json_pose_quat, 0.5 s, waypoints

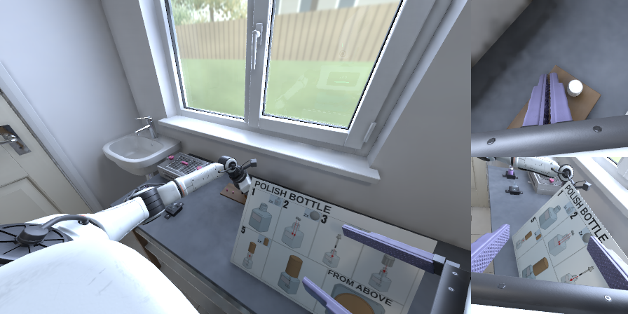R 364 -1 275, 29 85 -44, 96 -24 16, 128. L 634 289 26, 47 -37 -80, -62 -79 0, 4. Base. Camera 140 55 592, 66 51 -55, 61 -79 0
{"right": {"position": [0.364, -0.001, 0.275], "rotation": [0.268, -0.641, -0.555, -0.457], "gripper": 0.128}, "left": {"position": [0.634, 0.289, 0.026], "rotation": [0.104, 0.896, -0.311, 0.299], "gripper": 0.004}, "base": [0.000, 0.000, 0.000]}

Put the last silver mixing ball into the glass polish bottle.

{"left": {"position": [0.629, 0.299, 0.051], "rotation": [0.088, 0.913, -0.278, 0.286], "gripper": 0.000}}
